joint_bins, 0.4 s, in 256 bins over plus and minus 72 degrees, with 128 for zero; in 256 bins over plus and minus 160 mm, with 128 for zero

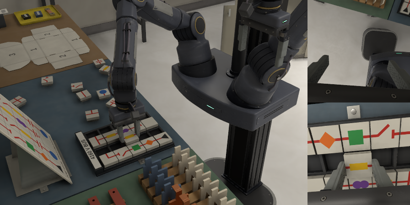R joints -14 60 19 77 -40 61 -31, 520 19 45, 0 1 -100, 99 -17 0, 47. L joints -16 -14 -8 91 -23 105 3, 282 322 395, 0 0 -100, 0 -100 0, 110. Torso joints 586. Base. Camera 1010 849 850, -48 -66 -57, -80 60 -4

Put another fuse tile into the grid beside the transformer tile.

128 130 127 128 127 127 128 144 128 128 128 128 128 128 128 255 128 128 128 128
